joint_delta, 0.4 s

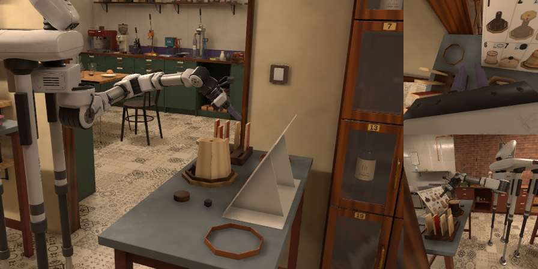R joints -64 99 76 107 108 66 -42, 858 67 233, 71 -5 -70, -11 -99 -4, 22. Torso joints 594. Base. Camera 563 -1429 587, 10 96 -27, 100 -9 3

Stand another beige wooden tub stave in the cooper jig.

R525520533469588556333500 B500500500
